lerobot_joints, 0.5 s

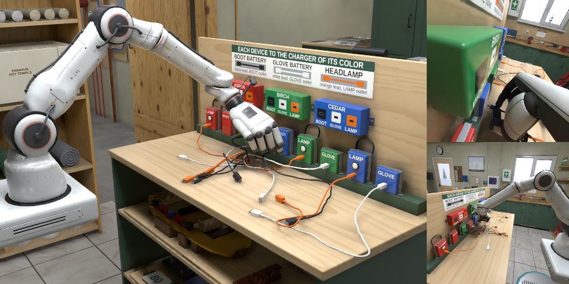R joints 1 38 87 -72 61 122, 771 -158 47, 38 -7 -92, -11 -99 3, 0, tips 26 53 155, 26 78 157, 9 64 88, -14 61 79, -31 60 71. Torso joints 517. Base. Camera -276 -1300 570, 55 78 -30, 81 -58 -2
{"j1.pos": 0.5, "j2.pos": 38.1, "j3.pos": 87.1, "j4.pos": -72.2, "j5.pos": 61.3, "j6.pos": 121.7, "grip.pos": 0, "thumb_x.pos": 26.1, "thumb_y.pos": 53.1, "thumb_z.pos": 155.0, "index_x.pos": 26.3, "index_y.pos": 78.3, "index_z.pos": 157.4, "middle_x.pos": 8.9, "middle_y.pos": 64.4, "middle_z.pos": 88.2, "ring_x.pos": -14.2, "ring_y.pos": 61.3, "ring_z.pos": 78.8, "little_x.pos": -31.4, "little_y.pos": 59.7, "little_z.pos": 71.5, "t1.pos": 516.5, "forward.pos": 0.0, "left.pos": 0.0, "turn_left.pos": 0.0}

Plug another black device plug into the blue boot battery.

{"j1.pos": 0.6, "j2.pos": 38.9, "j3.pos": 85.9, "j4.pos": -72.2, "j5.pos": 60.8, "j6.pos": 121.6, "grip.pos": 0, "thumb_x.pos": 27.1, "thumb_y.pos": 66.1, "thumb_z.pos": 148.0, "index_x.pos": 28.3, "index_y.pos": 68.3, "index_z.pos": 151.4, "middle_x.pos": 8.9, "middle_y.pos": 64.4, "middle_z.pos": 89.1, "ring_x.pos": -15.1, "ring_y.pos": 61.2, "ring_z.pos": 78.4, "little_x.pos": -30.5, "little_y.pos": 59.0, "little_z.pos": 72.3, "t1.pos": 516.5, "forward.pos": 0.0, "left.pos": 0.0, "turn_left.pos": 0.0}
